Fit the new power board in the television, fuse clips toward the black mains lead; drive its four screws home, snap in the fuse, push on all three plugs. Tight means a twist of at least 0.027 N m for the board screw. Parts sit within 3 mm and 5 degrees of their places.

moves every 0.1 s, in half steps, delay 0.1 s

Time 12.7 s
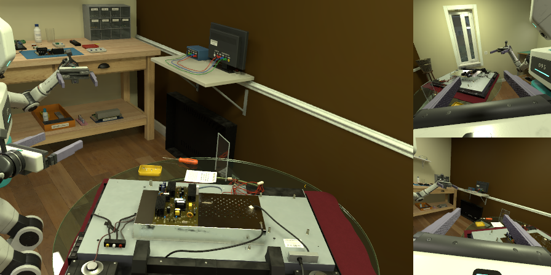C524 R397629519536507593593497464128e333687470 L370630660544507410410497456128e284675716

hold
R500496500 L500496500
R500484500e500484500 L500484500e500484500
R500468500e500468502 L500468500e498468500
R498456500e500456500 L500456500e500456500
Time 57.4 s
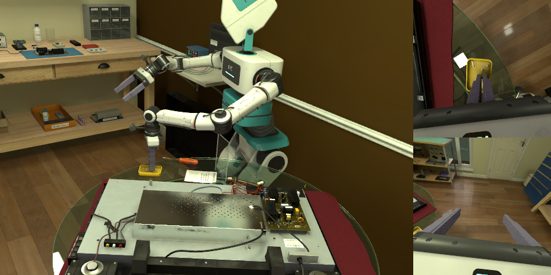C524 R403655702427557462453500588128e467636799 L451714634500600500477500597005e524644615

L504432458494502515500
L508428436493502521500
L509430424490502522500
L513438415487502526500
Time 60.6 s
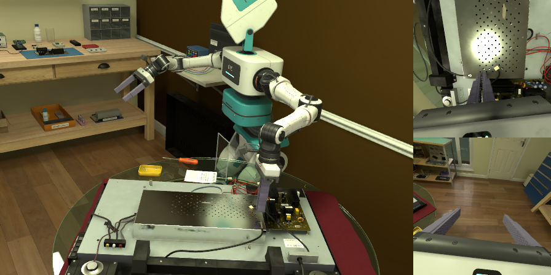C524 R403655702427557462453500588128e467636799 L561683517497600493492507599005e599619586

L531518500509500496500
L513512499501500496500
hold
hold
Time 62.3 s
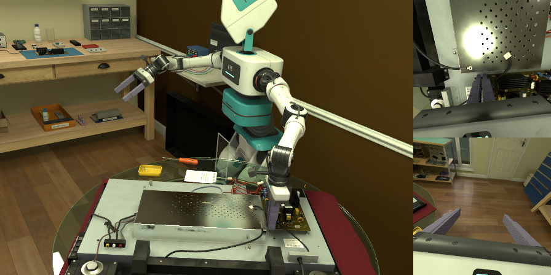C524 R403655702427557462453500588128e467636799 L565698514500600500492500600005e591625585

L500502510
hold
L500500502
hold
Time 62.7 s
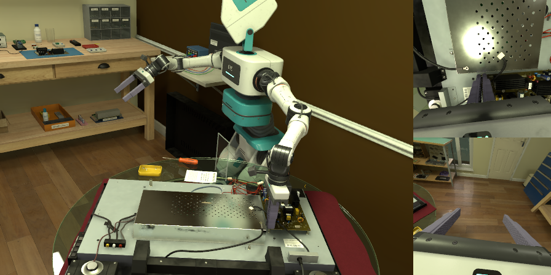C524 R403655702427557462453500588128e467636799 L565698516500600500492500600005e593624585

hold
hold
L500504502
L500506502
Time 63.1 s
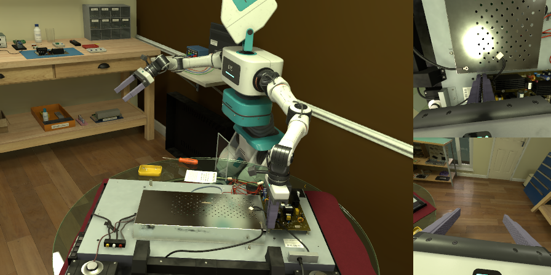C524 R403655702427557462453500588128e467636799 L565698516500600500492500600005e594624585

L500508500
L500508500
hold
hold
hold
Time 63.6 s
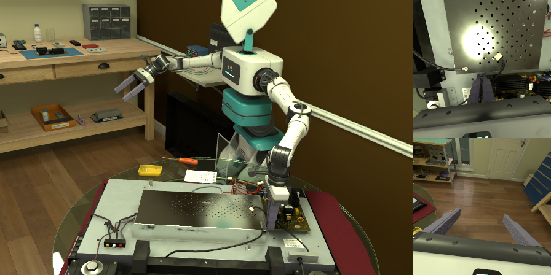C524 R403655702427557462453500588128e467636799 L565699516500600500492500600005e593624585

L500500502
L500494502
L500494500
hold
hold
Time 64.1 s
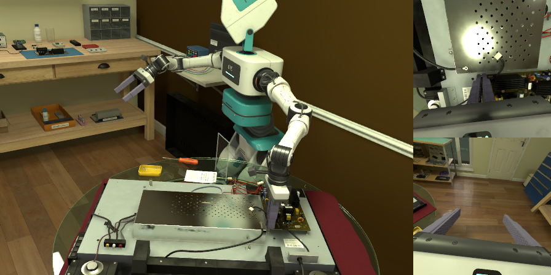C524 R403655702427557462453500588128e467636799 L565698516500600500492500600005e594624585

hold
L500490500
L500482500
L500490500
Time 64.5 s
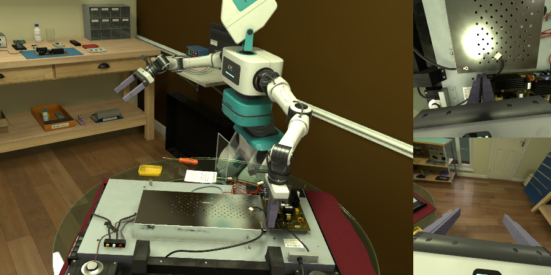C524 R403655702427557462453500588128e467636799 L565696516500600500492500600005e594623585

L500504502
L500514502
L500516500
L500514500
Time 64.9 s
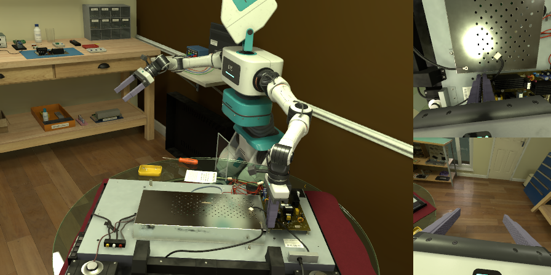C524 R403655702427557462453500588128e467636799 L565698516500600500492500600005e594624585

L500510500
L500506500
hold
hold
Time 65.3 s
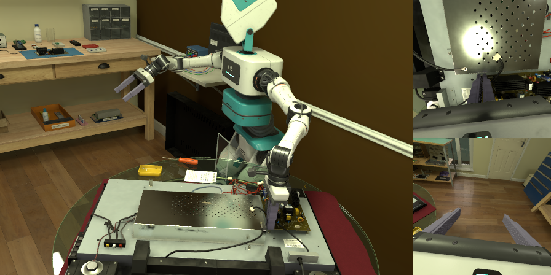C524 R403655702427557462453500588128e467636799 L565699516500600500492500600005e594624585

L499498498
L499494498
hold
hold
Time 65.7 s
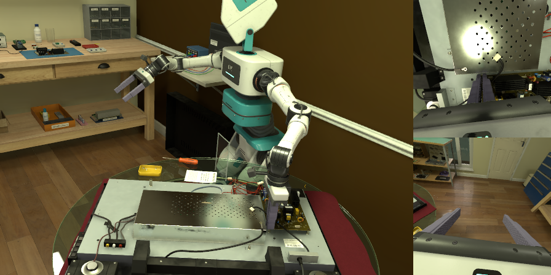C524 R403655702427557462453500588128e467636799 L565699516500600501492499600005e593624585

hold
L500500502500500500500
L501504502
hold
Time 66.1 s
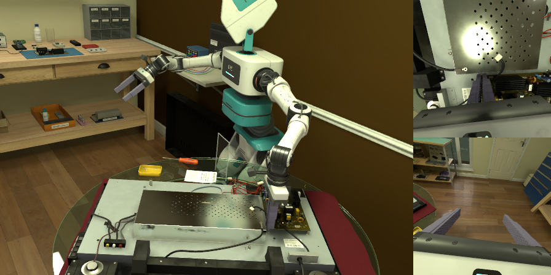C524 R403655702427557462453500588128e467636799 L565699516500600500492500600005e593624585

hold
hold
L500500500500500500510
L500500500500500500506
hold
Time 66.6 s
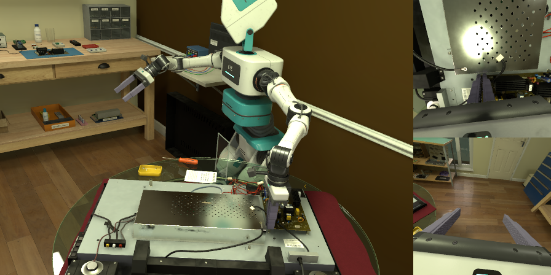C524 R403655702427557462453500588128e467636799 L565699516500600501492499600005e593624585

hold
hold
hold
hold
hold
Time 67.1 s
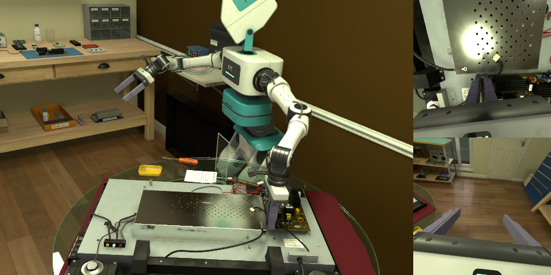C524 R403655702427557462453500588128e467636799 L565699516500600501492500600011e593624585

L500476500
L496450499498500501500
L475444502491500502500
L447452505484500504500
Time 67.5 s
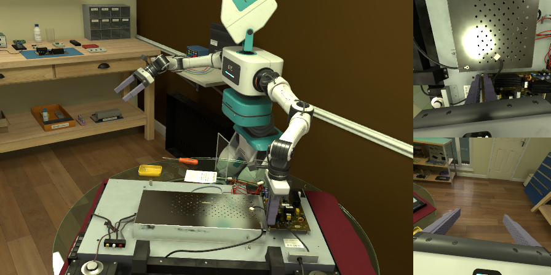C524 R403655702427557462453500588128e467636799 L563691516499600497492503600011e596621586

L421468509476500506500
L403482515469500509500
L394488521468502511500
L393488525469502515500
